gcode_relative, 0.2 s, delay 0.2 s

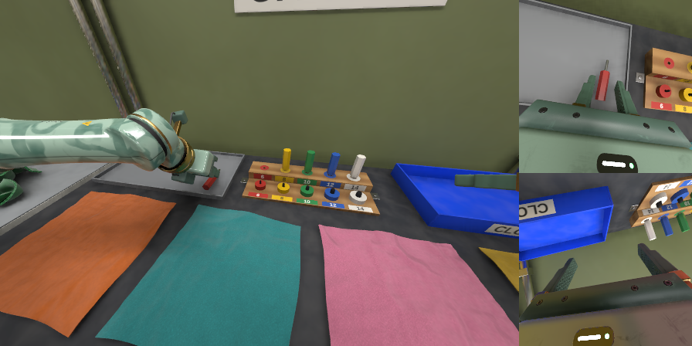R 645 -274 130, 74 34 -58, -37 93 8, 110. L 592 289 50, 67 7 -74, 11 -99 0, 36. Base. Head 20 36. Camera 286 30 317, 76 28 -58, 34 -94 0

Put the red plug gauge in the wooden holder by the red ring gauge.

T2 G91 G1 X1.0 Y1.2 Z-5.1
